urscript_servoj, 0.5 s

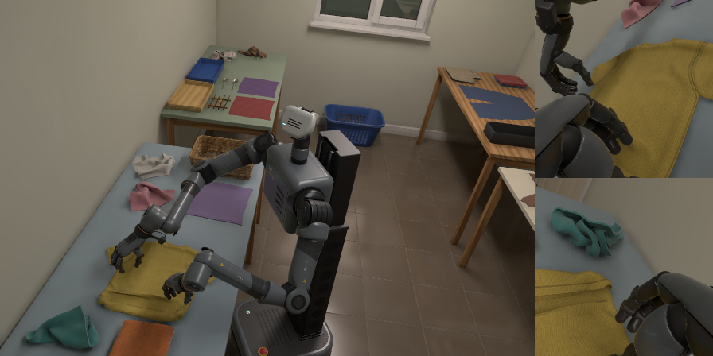R joints 59 26 -61 80 31 -65 56, 689 17 876, 5 1 -100, 98 19 5, 37, tips 17 20 124, 26 73 125, 6 73 124, -15 74 121. L joints 15 30 -5 113 59 -91 -33, 533 204 875, 0 0 -100, -46 89 0, 36, tips 17 -20 124, 26 -73 125, 6 -73 125, -15 -74 121. Torso joints 624. Base. Camera 692 1213 2098, -33 -75 -57, -94 34 9
servoj([1.0223, 0.4473, -1.0713, 1.3977, 0.5368, -1.1312, 0.9823]) # right
rq_move(158) # right
set_thumb([0.017, 0.020, 0.124]) # right
set_index([0.026, 0.073, 0.125]) # right
set_middle([0.006, 0.073, 0.124]) # right
set_ring([-0.015, 0.074, 0.121]) # right
servoj([0.2694, 0.5159, -0.0854, 1.9693, 1.0351, -1.5925, -0.5803]) # left
rq_move(158) # left
set_thumb([0.017, -0.020, 0.124]) # left
set_index([0.026, -0.073, 0.125]) # left
set_middle([0.006, -0.073, 0.125]) # left
set_ring([-0.015, -0.074, 0.121]) # left
set_torso([0.624])
set_base([0.000, 0.000, 0.0000])

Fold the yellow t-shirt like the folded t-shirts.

servoj([0.8590, 0.6333, -1.0402, 1.8017, 0.4654, -1.3887, 1.1904]) # right
rq_move(157) # right
set_index([0.026, 0.074, 0.125]) # right
servoj([0.2018, 0.4858, -0.0865, 2.0176, 0.8538, -1.5058, -0.3786]) # left
set_torso([0.623])
set_base([0.000, 0.000, -0.0002])
